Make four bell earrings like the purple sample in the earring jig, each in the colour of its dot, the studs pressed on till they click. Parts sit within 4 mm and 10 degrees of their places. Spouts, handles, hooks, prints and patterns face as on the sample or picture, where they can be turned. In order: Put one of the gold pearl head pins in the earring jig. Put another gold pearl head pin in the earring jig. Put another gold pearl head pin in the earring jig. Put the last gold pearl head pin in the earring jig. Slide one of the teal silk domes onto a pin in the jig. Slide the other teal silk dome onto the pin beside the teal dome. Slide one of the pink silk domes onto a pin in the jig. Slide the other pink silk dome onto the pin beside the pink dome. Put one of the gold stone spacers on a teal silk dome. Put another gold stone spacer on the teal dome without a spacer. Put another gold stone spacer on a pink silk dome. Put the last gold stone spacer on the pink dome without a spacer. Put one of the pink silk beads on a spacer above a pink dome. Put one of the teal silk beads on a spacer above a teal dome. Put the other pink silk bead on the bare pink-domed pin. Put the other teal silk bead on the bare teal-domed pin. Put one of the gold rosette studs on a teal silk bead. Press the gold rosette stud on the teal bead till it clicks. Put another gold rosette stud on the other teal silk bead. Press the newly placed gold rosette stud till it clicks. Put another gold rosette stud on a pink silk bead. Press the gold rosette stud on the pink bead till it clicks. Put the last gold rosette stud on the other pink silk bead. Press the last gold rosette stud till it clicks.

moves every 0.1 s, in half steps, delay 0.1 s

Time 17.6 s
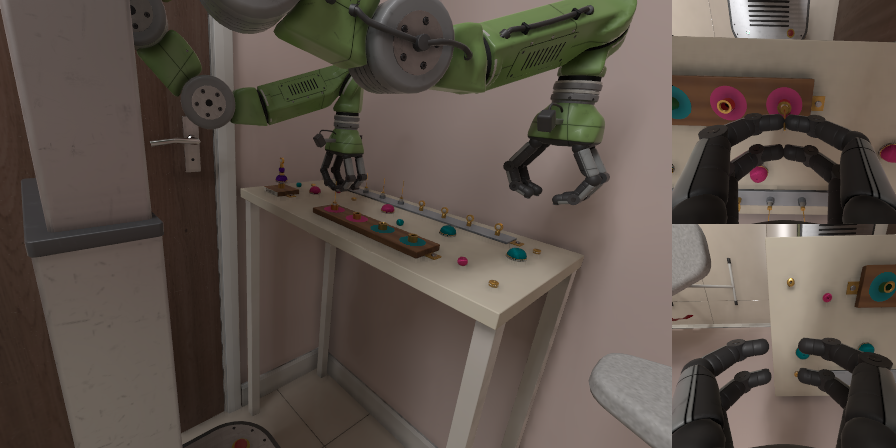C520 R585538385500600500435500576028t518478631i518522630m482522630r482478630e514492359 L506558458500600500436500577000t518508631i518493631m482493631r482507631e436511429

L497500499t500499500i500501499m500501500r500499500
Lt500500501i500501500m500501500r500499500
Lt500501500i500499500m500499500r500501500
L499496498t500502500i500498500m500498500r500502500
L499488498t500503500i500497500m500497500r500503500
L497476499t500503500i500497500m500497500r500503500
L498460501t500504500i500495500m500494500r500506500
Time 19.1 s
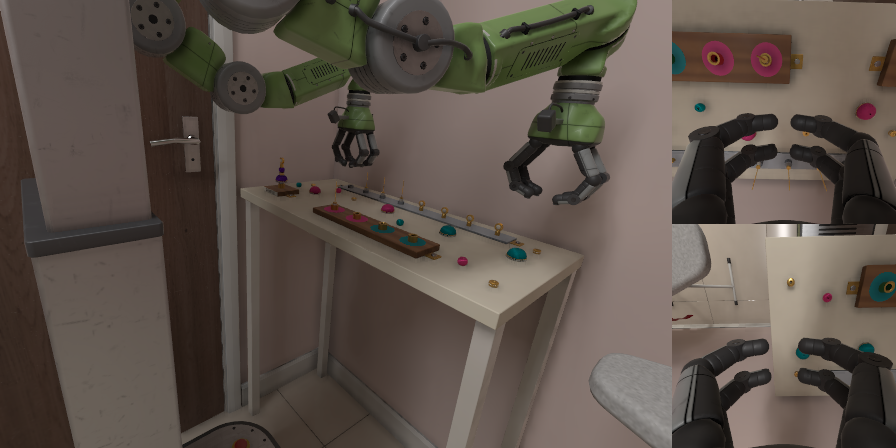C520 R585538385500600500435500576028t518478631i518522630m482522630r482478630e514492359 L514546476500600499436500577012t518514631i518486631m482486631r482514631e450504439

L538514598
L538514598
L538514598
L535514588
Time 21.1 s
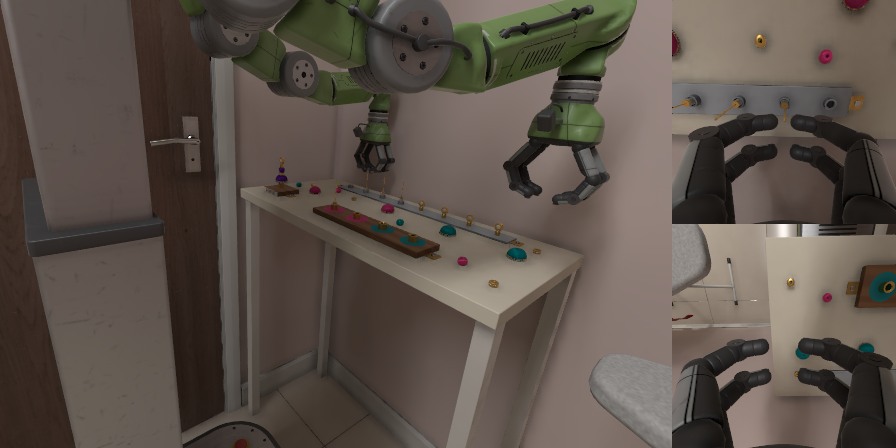C520 R585538385500600500435500576028t518478631i518522630m482522630r482478630e514492359 L531556516500600500436500577012t518514631i518486631m482486631r482514631e472494465

L497512499i500505500m500505500r500495500
Lt500496500i500505500m500505500r500495500
Lt500496500i500505500m500505500r500495500
Li500505500m500505500r500495500
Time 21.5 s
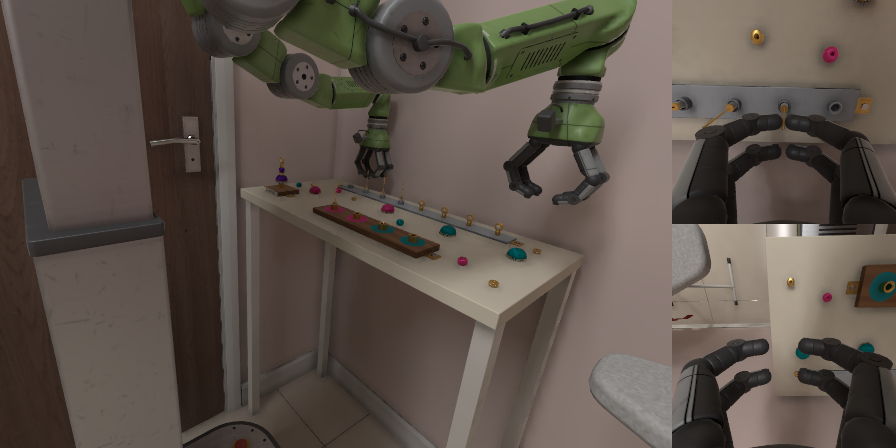C520 R585538385500600500435500576028t518478631i518522630m482522630r482478630e514492359 L531560516500600500436500577001t518508631i518491631m482491631r482509631e472494465

Lt500500498i500502498m500501498r500499498
hold
hold
Lt500499499i500502499m500501499r500499499
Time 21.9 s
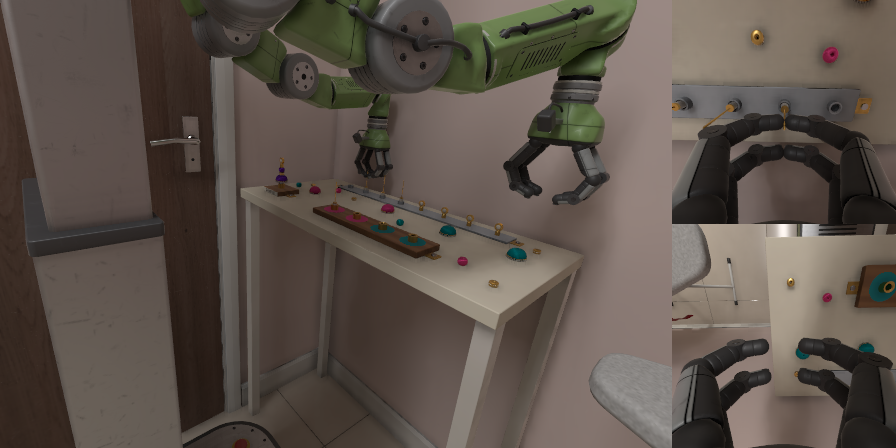C520 R585538385500600500435500576028t518478631i518522630m482522630r482478630e514492359 L531560516500600500436500577000t518508630i518492630m482493630r482507630e472494465

hold
hold
L496490498
L498478497
L498460497
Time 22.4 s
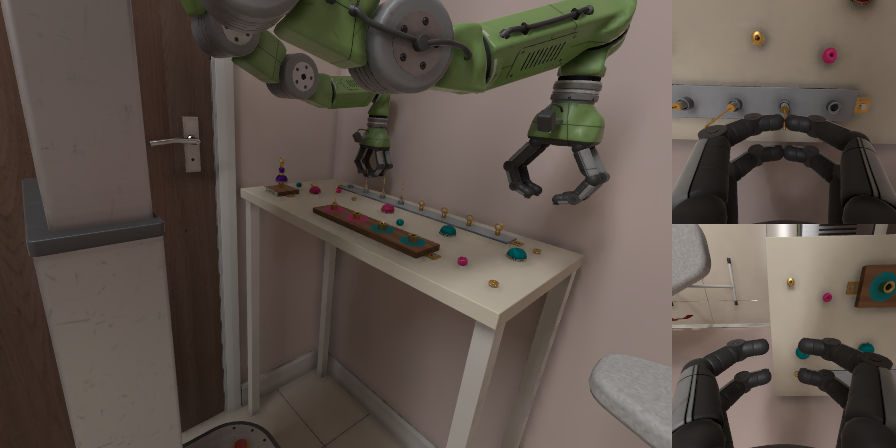C520 R585538385500600500435500576028t518478631i518522630m482522630r482478630e514492359 L531559516500600500436500577000t518508630i518493630m482493629r482507629e472495465

L496448493
L494444478
L492450458
L490466434
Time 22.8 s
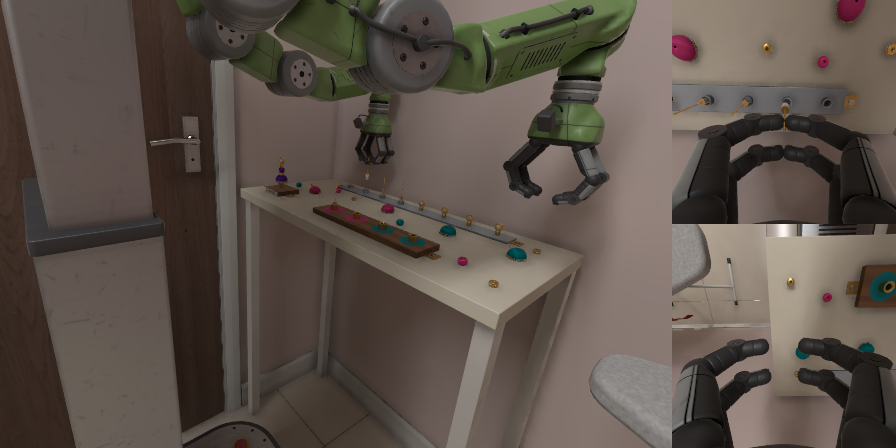C520 R585538385500600500435500576028t518478631i518522630m482522630r482478630e514492359 L530548513501600500436500577000t518508630i518493630m482493629r482507629e471493464

L485480414
L481492400
L481496395
L482498397
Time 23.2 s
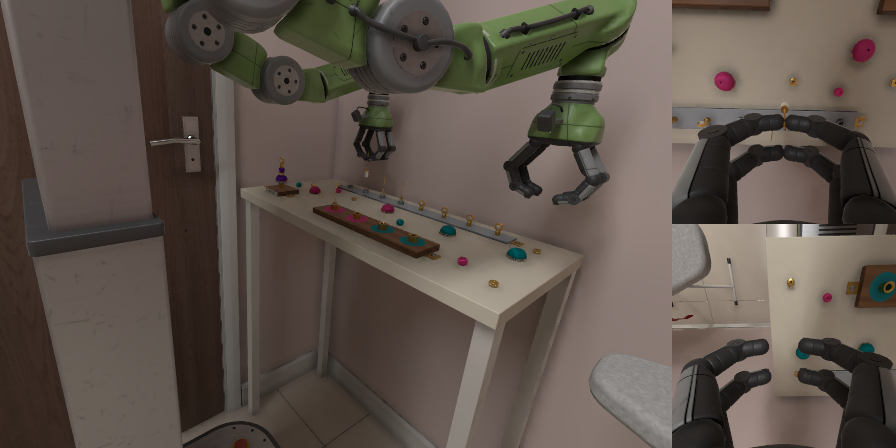C520 R585538385500600500435500576028t518478631i518522630m482522630r482478630e514492359 L527544495501600501436500577000t518508630i518493630m482493629r482507629e465498453

L482500397
L483500394
L483500394
L481498395
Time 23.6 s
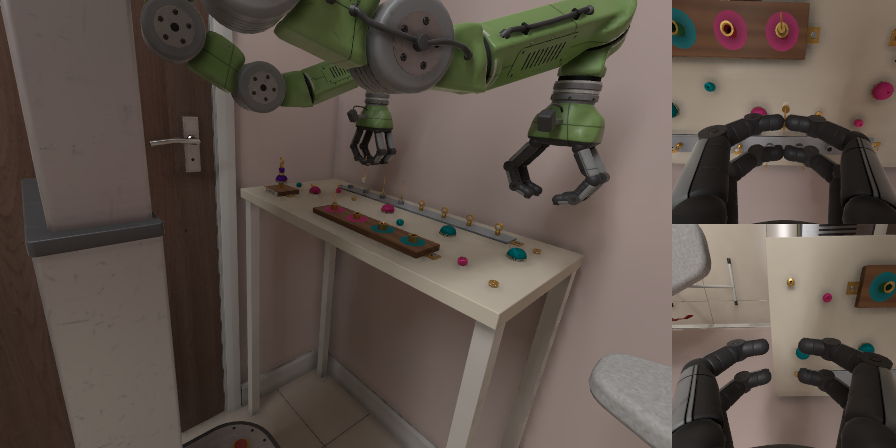C520 R585538385500600500435500576028t518478631i518522630m482522630r482478630e514492359 L524544472501600501436500577000t518508630i518493630m482493629r482507629e457503441

L481500395
L481502400
L483506411
L486514432
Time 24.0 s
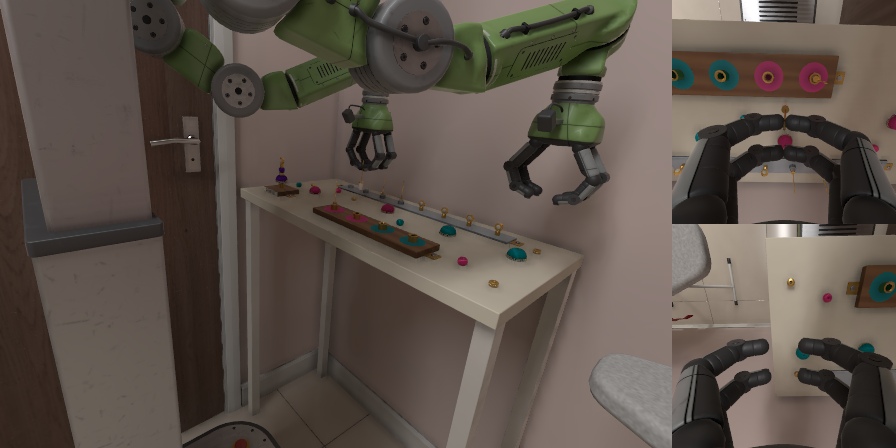C520 R585538385500600500435500576028t518478631i518522630m482522630r482478630e514492359 L520544451501600501436500577000t518508630i518493630m482493629r482507629e450505432

L490520455
L496520477
L498516492
hold
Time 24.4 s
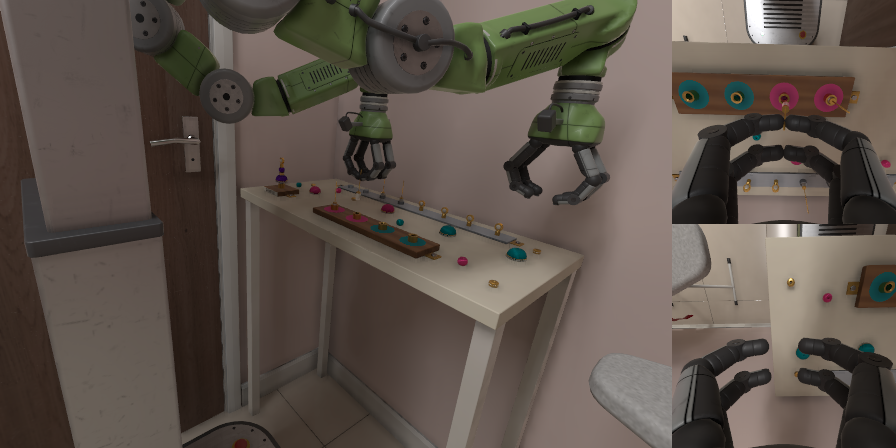C520 R585538385500600500435500576028t518478631i518522630m482522630r482478630e514492359 L519547443500600500436500577000t518508630i518493630m482493629r482507629e447508429

hold
hold
hold
hold
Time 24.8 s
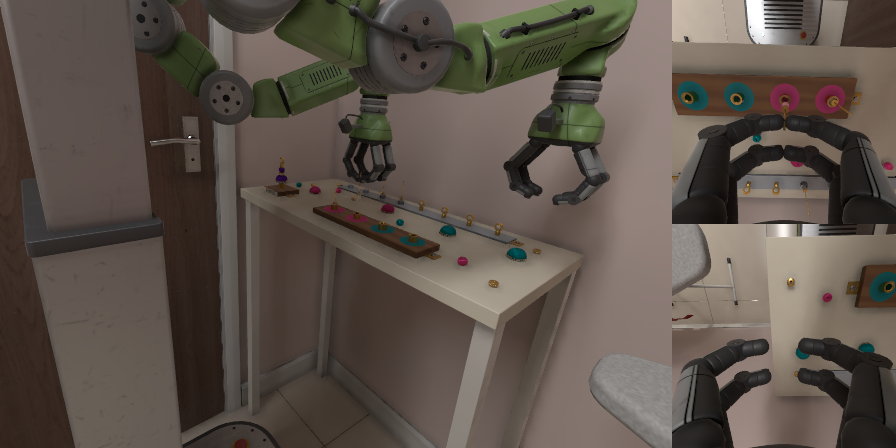C520 R585538385500600500435500576028t518478631i518522630m482522630r482478630e514492359 L519548442500600500436500577000t518508630i518493630m482493629r482507629e446509429

hold
L498500501
hold
hold
hold
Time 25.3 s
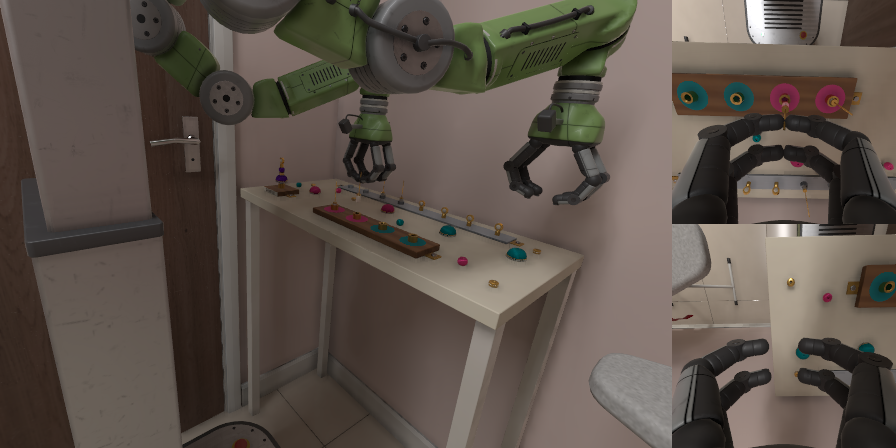C520 R585538385500600500435500576028t518478631i518522630m482522630r482478630e514492359 L519548443500600500436500577000t518508630i518493630m482493629r482507629e446509429

L498508501
L498518501
L497524499
L497524499
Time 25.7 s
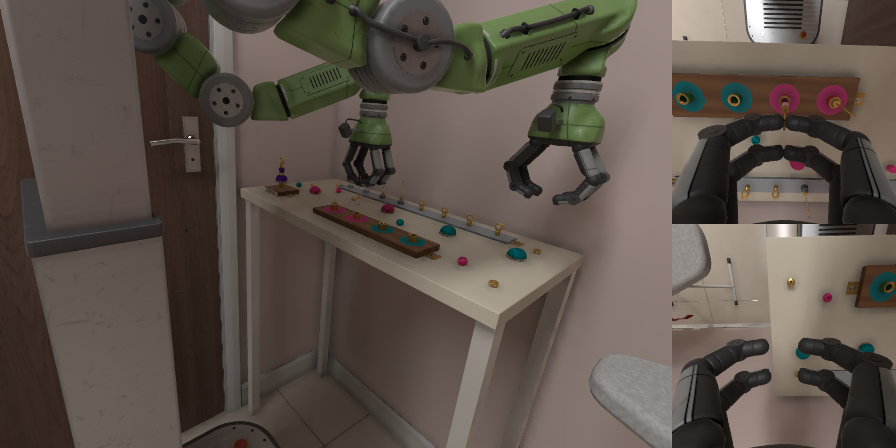C520 R585538385500600500435500576028t518478631i518522630m482522630r482478630e514492359 L519551443500600500436500577000t518508630i518493630m482493629r482507629e446510429

L497520499
L498516501
L497514499
L497514499
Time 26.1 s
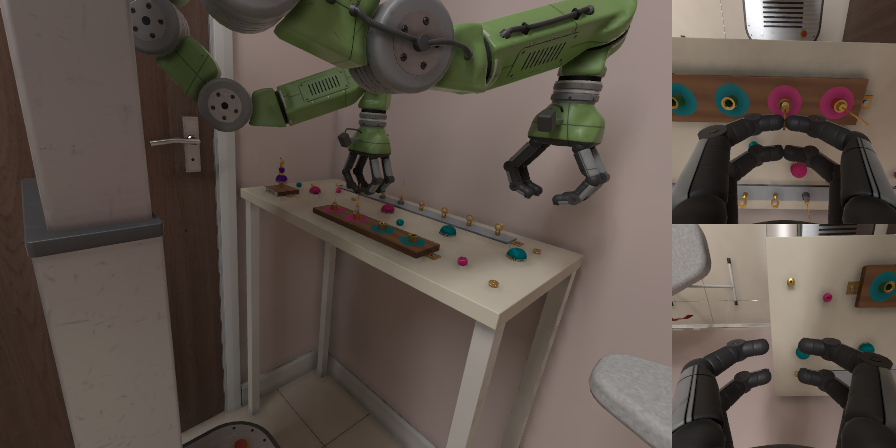C520 R585538385500600500435500576028t518478631i518522630m482522630r482478630e514492359 L519555443500600500436500577000t518508630i518493630m482493629r482507629e446512429

L497512499
L497508499
hold
hold
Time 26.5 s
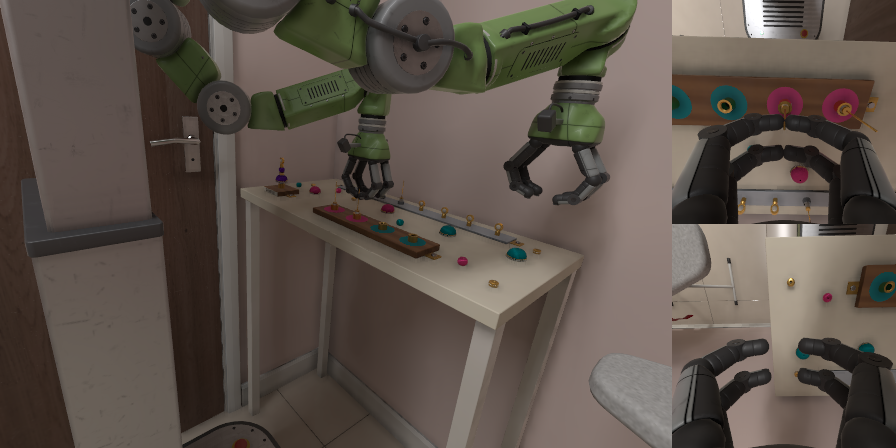C520 R585538385500600500435500576028t518478631i518522630m482522630r482478630e514492359 L519558443500600500436500577000t518508630i518493630m482493629r482507629e445513429

hold
Lt500499500i500501499m500501500r500499500
L498500501t500499500i500501500m500501500r500499500
Lt500501500i500499500m500499500r500501500
L497496499t500502500i500498500m500498500r500502500
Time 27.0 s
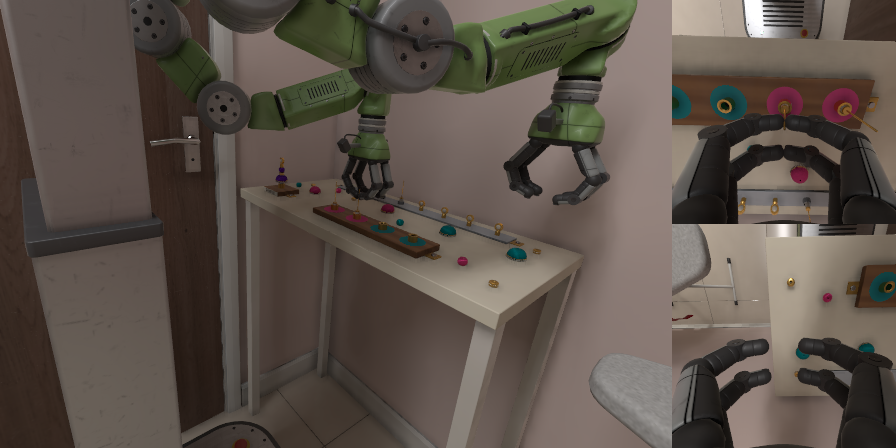C520 R585538385500600500435500576028t518478631i518522630m482522630r482478630e514492359 L519558443500600500436500577000t518508630i518492631m482493630r482507630e445513429

L497486499t500503500i500497500m500497500r500503500
L498476501t500503500i500497500m500496500r500504500
L497460502t500504500i500495500m500495500r500505500
L500446507m500496501r500504501
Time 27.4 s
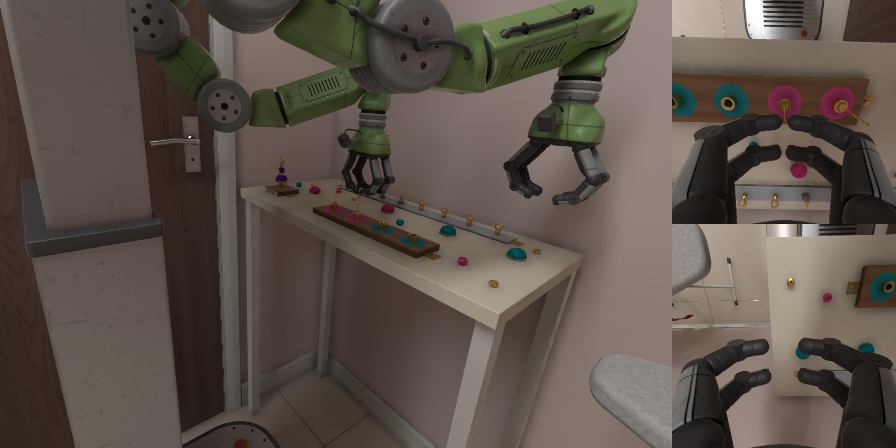C520 R585538385500600500435500576028t518478631i518522630m482522630r482478630e514492359 L519554443500600500436500577006t518511631i518489631m482489630r482511630e445512429

L507448524t500502500
L514460545
Re501502502 L524480569e537468525
L531500586
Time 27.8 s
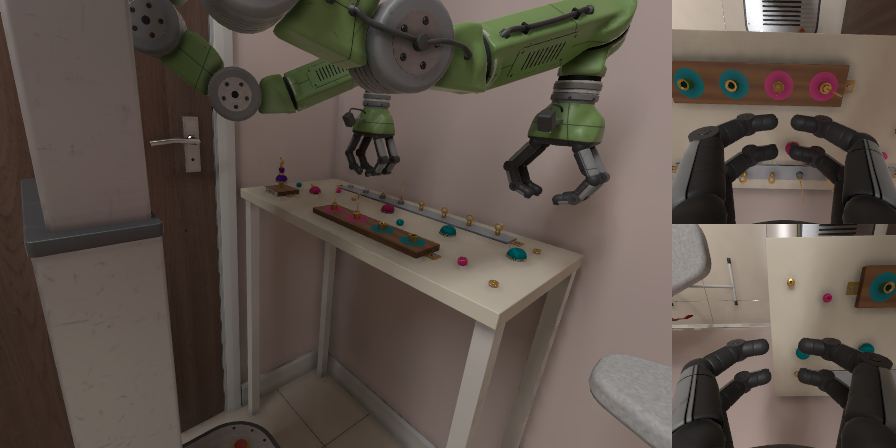C520 R585538384500600500435500576028t518478631i518522630m482522630r482478630e514492359 L521545450500600500436500577012t518514630i518486631m482486630r482514630e449507431

L536510597
L535514600
L534514603
L534516603
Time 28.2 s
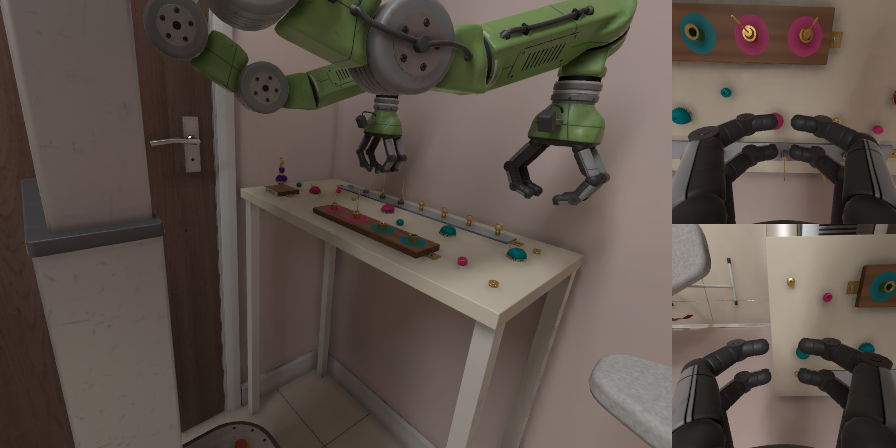C520 R586538385500600500435500576028t518478631i518522630m482522630r482478630e514492359 L530547470499600499436500577012t518514630i518486631m482486630r482514630e460503439

L536516602
L535514600
L533512592
L527512579
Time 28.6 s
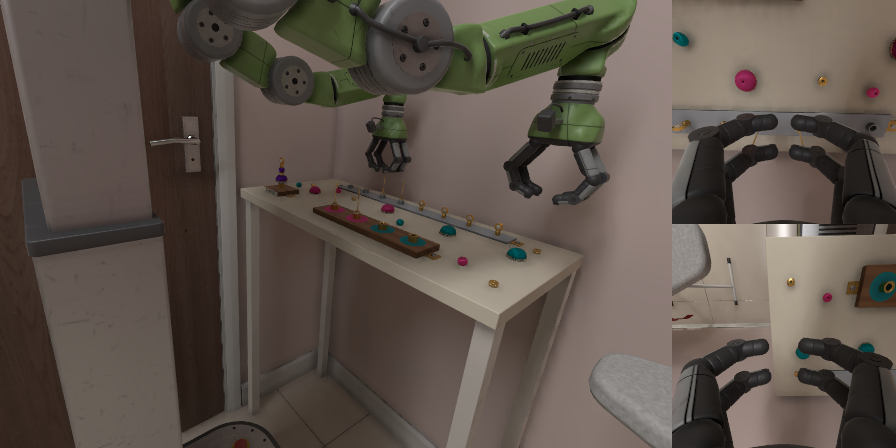C520 R585538385500600500435500576028t518478631i518522630m482522630r482478630e514492359 L537551492499600499436500577012t518514631i518486631m482486630r482514630e471498451

L519508556
L510504533
L504500514
hold
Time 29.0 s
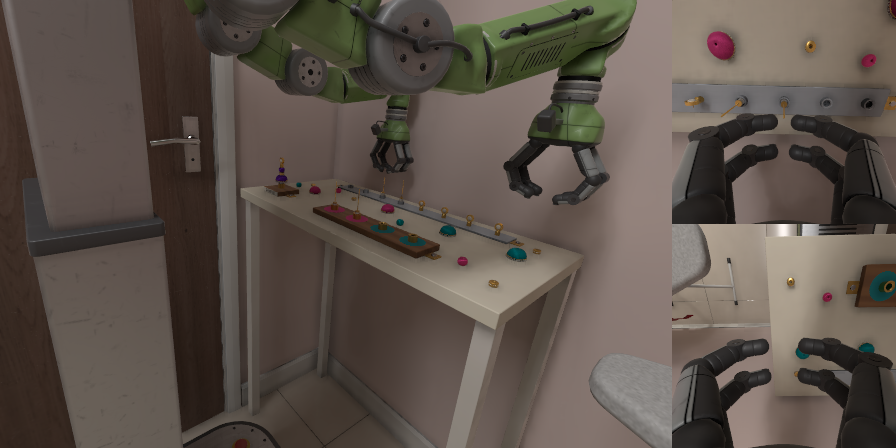C520 R585538385500600500435500576028t518478631i518522630m482522630r482478630e514492359 L541553503499600499436500577012t518514631i518486631m482486630r482514630e477492460

hold
hold
hold
L500510500
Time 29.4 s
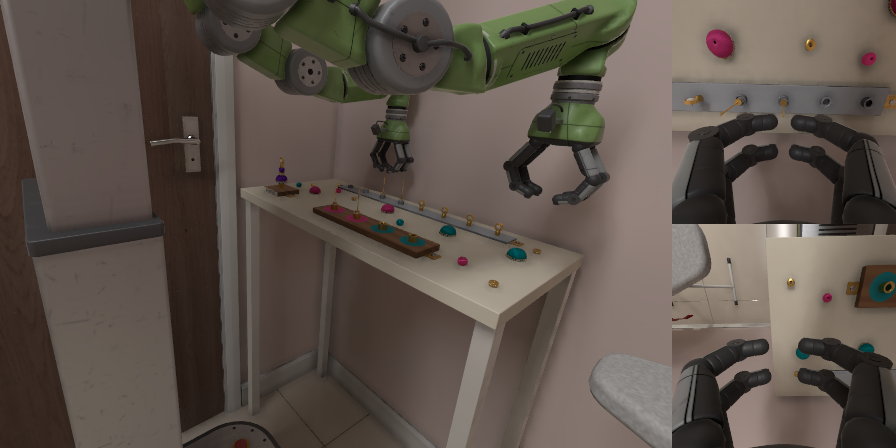C520 R585538385500600500435500576028t518478631i518522630m482522630r482478630e514492359 L542552503500600500436500577012t518514631i518486631m482486630r482514630e477492460

L502522499
L499528498
L496528498t500496500i500503500m500503500r500497500
L497520499t500494500i500505500m500505500r500495500
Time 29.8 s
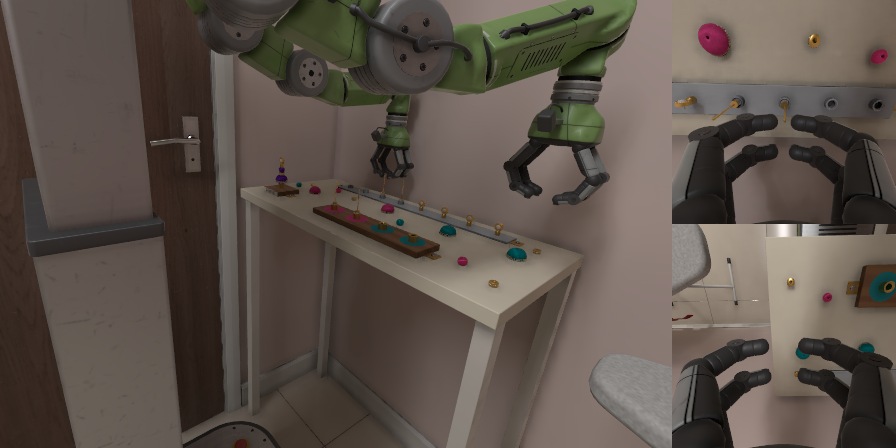C520 R585538385500600500435500576028t518478631i518522630m482522630r482478630e514492359 L542557503500600500436500577012t518514631i518486631m482486630r482514631e478493460

L497512499i500505500
Lt500496500i500505500m500505500r500495500
Lt500497500i500505500m500505500r500495500
L497498499t500497500i500505500m500505500r500495500
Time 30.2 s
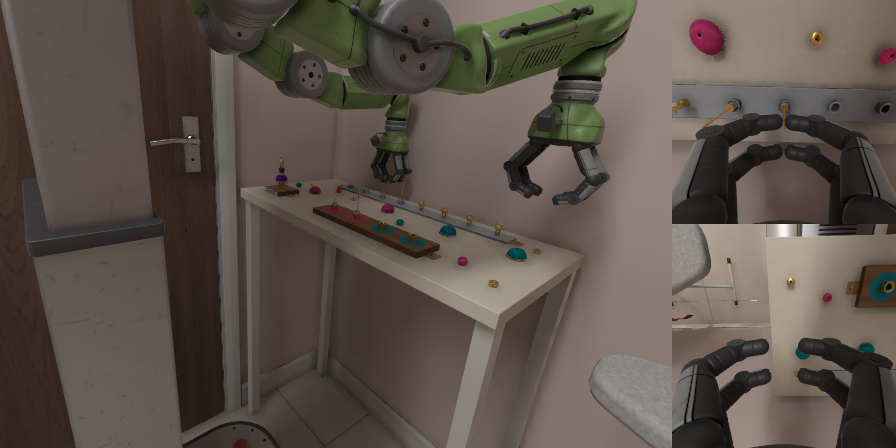C520 R585538385500600500435500576028t518478631i518522630m482522630r482478630e514492359 L542560503500600500436500577000t518508631i518491631m482492631r482508631e478494460

Lt500500499i500502498m500501499r500499499
hold
hold
Lt500498499i500502499m500502499r500498499
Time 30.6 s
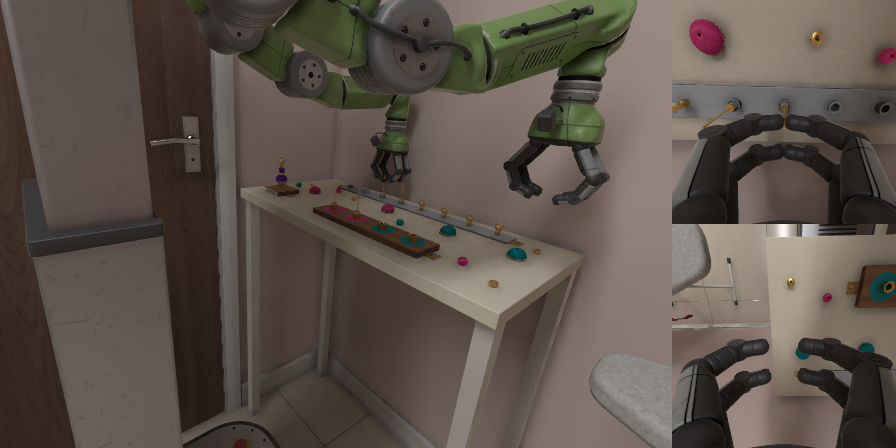C520 R585538385500600500435500576028t518478631i518522630m482522630r482478630e514492359 L542560503500600500436500577000t518508630i518492630m482493630r482507630e478494460

hold
hold
L497490499
L497478499
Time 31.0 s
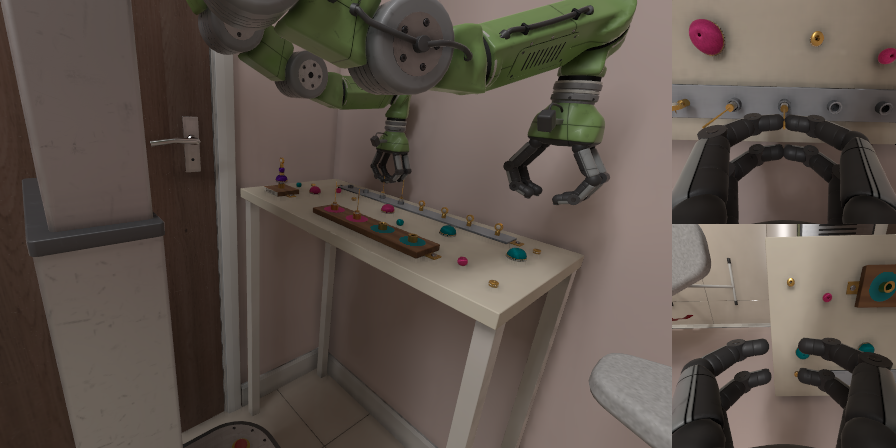C520 R585538385500600500435500576028t518478631i518522630m482522630r482478630e514492359 L542560503500600500436500577000t518507630i518492630m482493630r482507630e478494460

L498460497
L498446492
L494442478
L491448457
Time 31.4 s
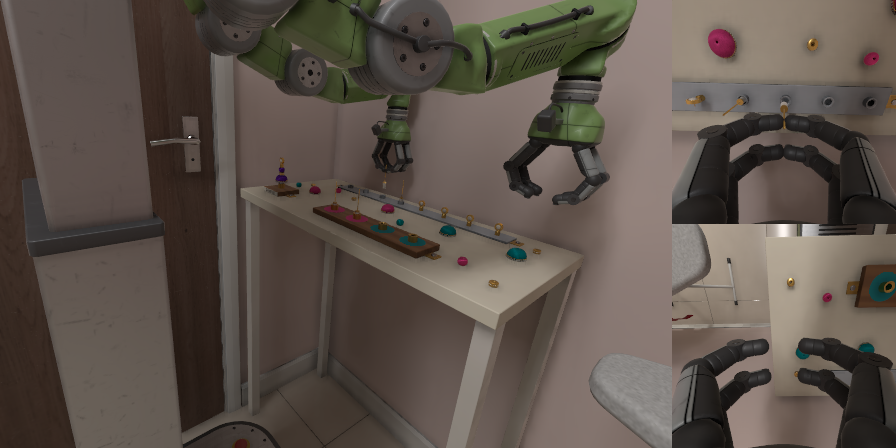C520 R585538385500600500435500576028t518478631i518522630m482522630r482478630e514492359 L542551502500600500436500577000t518507630i518492630m482493630r482507630e477493459

L488466431
L487482410
L485494398
L484498393
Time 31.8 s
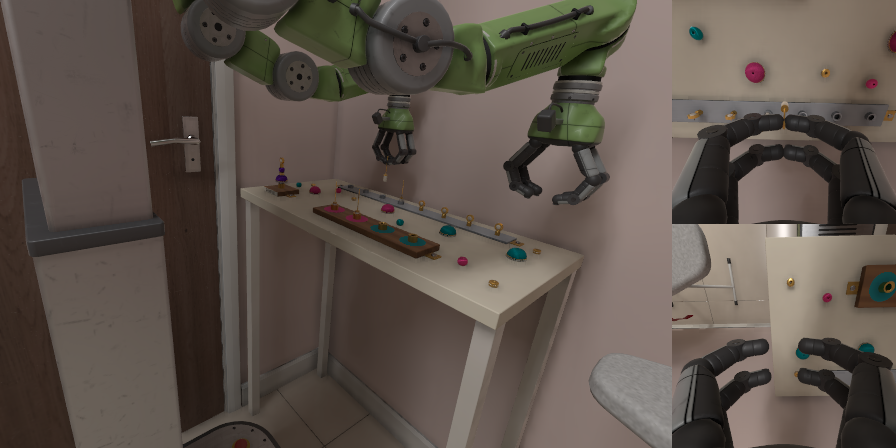C520 R585538385500600500435500576028t518478631i518522630m482522630r482478630e514492359 L540544486501600501436500577000t518507630i518492630m482493630r482507630e473496452

L484498393
L485498395
L484500393
L484500393
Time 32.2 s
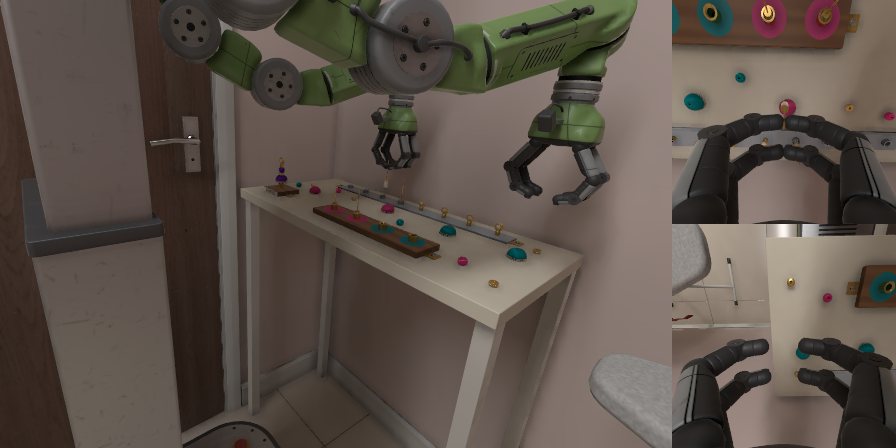C520 R585538385500600500435500576028t518478631i518522630m482522630r482478630e514492359 L537544464501600501436500577000t518507630i518492630m482493630r482507630e467501440

L483498394
L484498396
L485502402
L486506411
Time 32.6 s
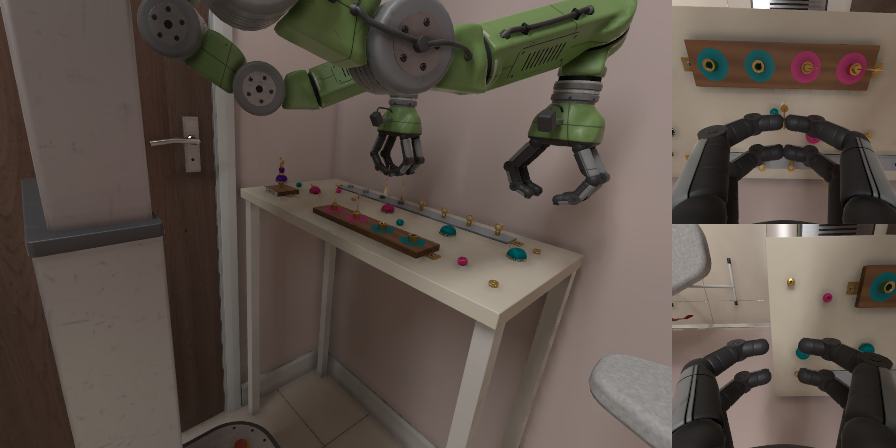C520 R585538385500600500435500576028t518478631i518522630m482522630r482478630e514492359 L534544441500600501436500577000t518507630i518492630m482493630r482507630e461504431

L488514431
L492518454
L496518477
L498514492
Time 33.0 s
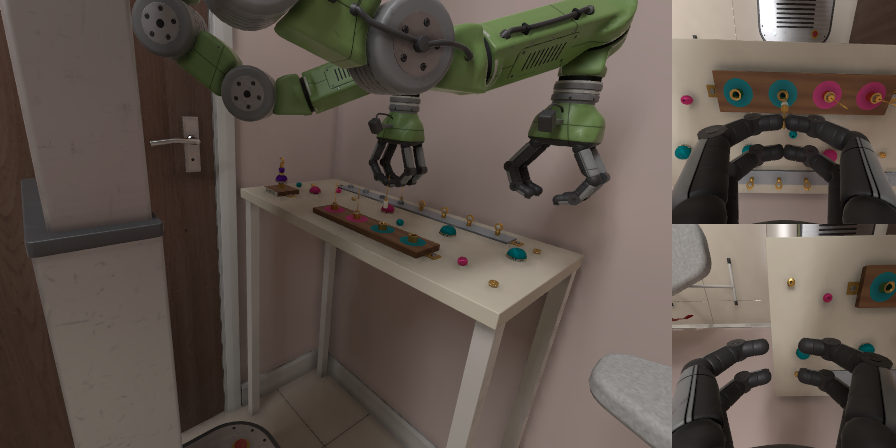C520 R585538384500600500435500576028t518478631i518522630m482522630r482478630e514492359 L532547428500600501436500577000t518507630i518492630m482493630r482507630e458506427

hold
L496500500
hold
hold
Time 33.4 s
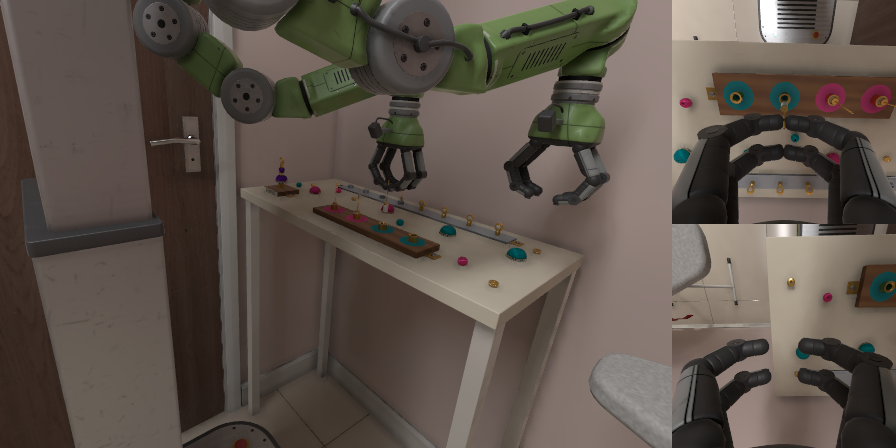C520 R586538385500600500435500576028t518478631i518522630m482522630r482478630e514492359 L532548428500600500436500577000t518507630i518492630m482493630r482507630e458507426

hold
L498508501
L497518502
L496524500
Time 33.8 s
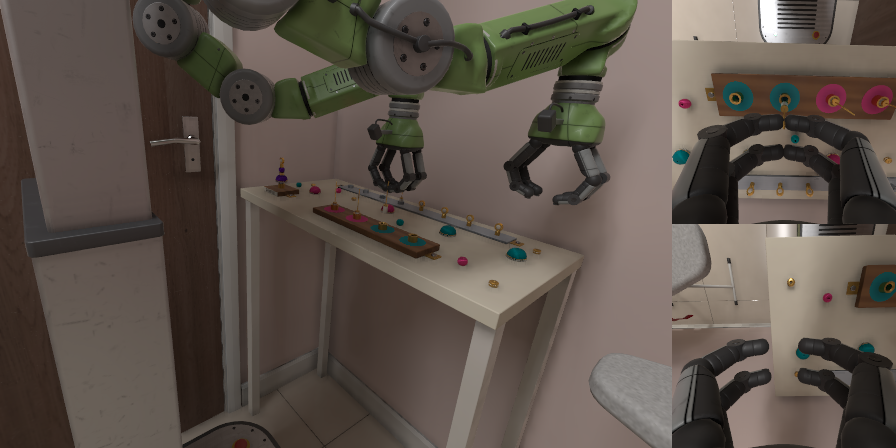C520 R585538385500600500435500576028t518478631i518522630m482522630r482478630e514492359 L532550427500600500436500577000t518507630i518492630m482493630r482507630e458508426

L497524499
L497520499
L496516500
L496514500
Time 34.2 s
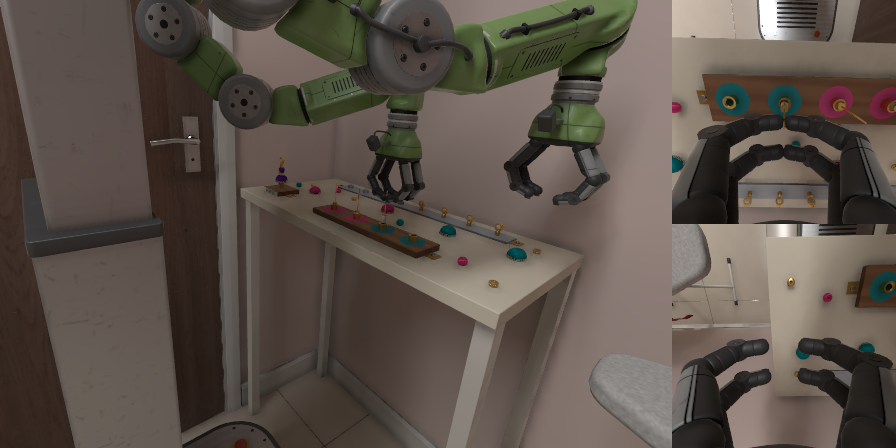C520 R585538385500600500435500576028t518478631i518522630m482522630r482478630e514492359 L532555427500600500436500577000t518507630i518492630m482493630r482507630e457510426

L498514501
L498510501
L498508501
hold
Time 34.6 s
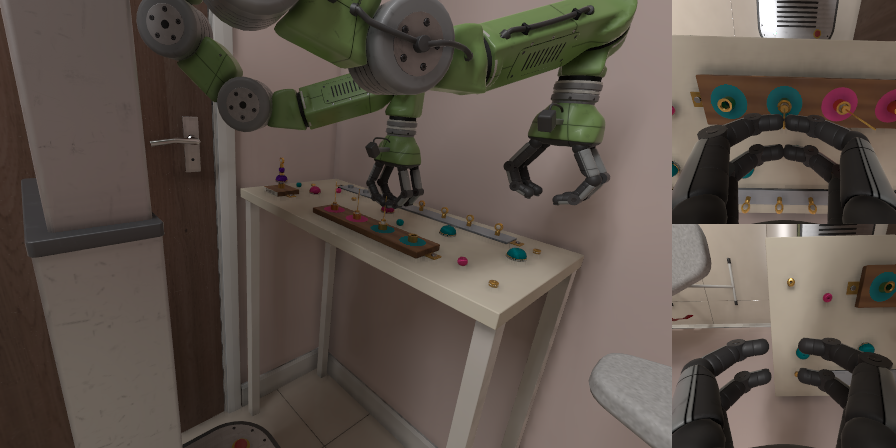C520 R585538385500600500435500576028t518478631i518522630m482522630r482478630e514492359 L532557428500600500436500577000t518507630i518492630m482493630r482507630e456511426

hold
hold
L496500500t500499500i500501500m500501500r500499500
Lt500499500i500501500m500501500r500499500
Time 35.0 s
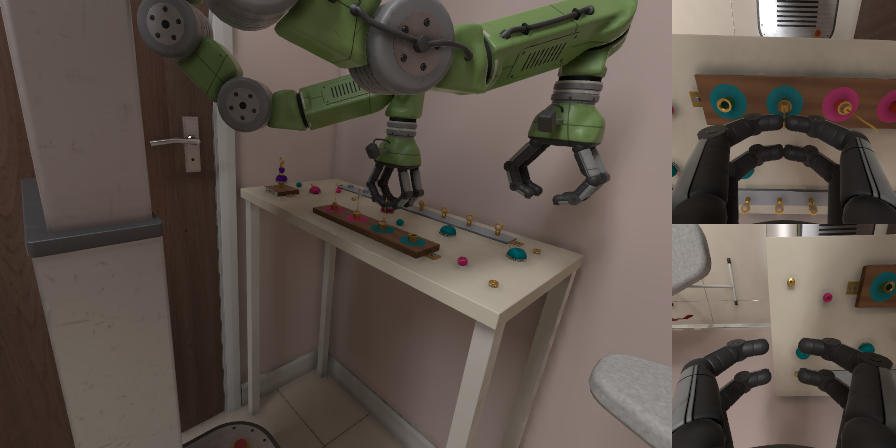C520 R585538385500600500435500576028t518478631i518522630m482522630r482478630e514492359 L532558428500600500436500577000t518507630i518492630m482493630r482507630e456511426

L497498499t500501500i500499500m500499500r500501500
L497494499t500502500i500498500m500498500r500502500
L497488499t500503500i500497500m500497500r500503500
L498478501t500503500i500497500m500497500r500503500
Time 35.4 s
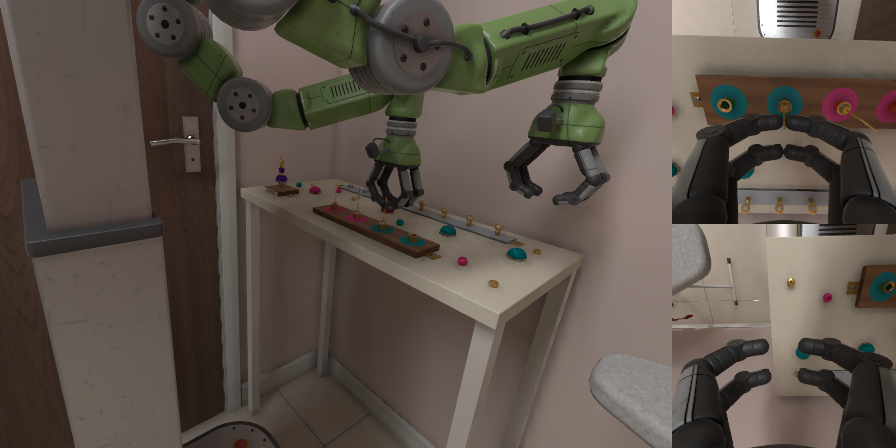C520 R585538385500600500435500576028t518478631i518522630m482522630r482478630e514492359 L532557427500600500436500577002t518509631i518491631m482492631r482508631e456511426

L498460504t500505500i500496500m500494500r500505500
L498446508r500505500
L505446525
L513458546
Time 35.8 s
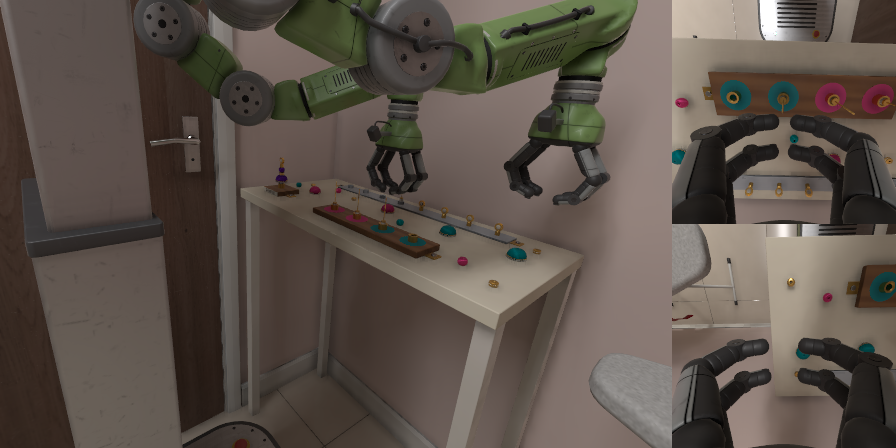C520 R585538385500600500435500576028t518478631i518522630m482522630r482478630e514492359 L532548429500600500436500577011t518514631i518487631m482486631r482513631e457508427

L523480572i500499500
L529500590
L533510601
L533514605
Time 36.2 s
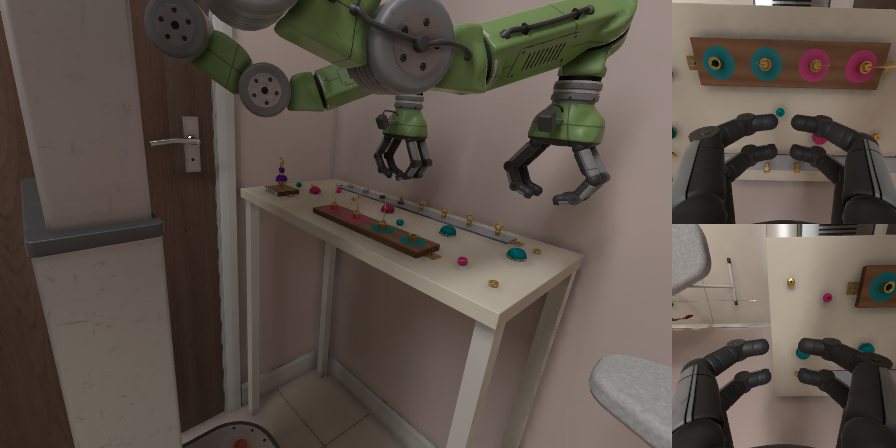C520 R585538385500600500435500576028t518478631i518522630m482522630r482478630e514492359 L538545445500600500436500577012t518514631i518486631m482486631r482514631e464504431

L532516606
L531516605
L532514604
L531514602
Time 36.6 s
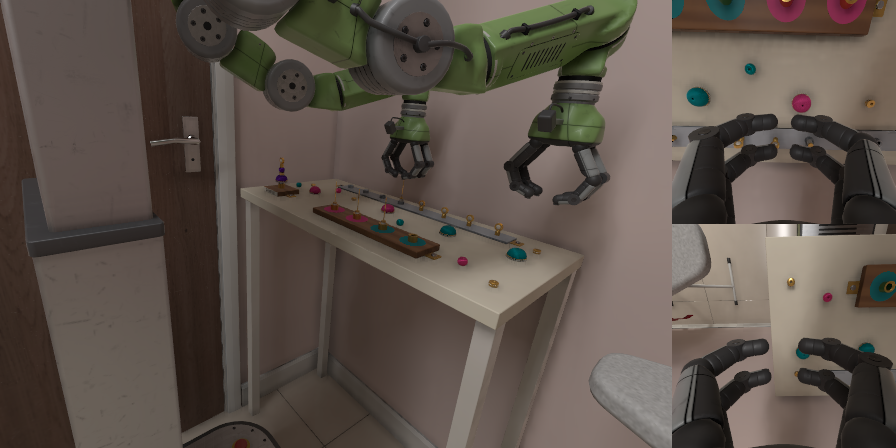C520 R585538385500600500435500576028t518478631i518522630m482522630r482478630e514492359 L546549468499600499436500577012t518514631i518486631m482486631r482514631e473501441

L529512594
L524510581
L517506557
L509504532
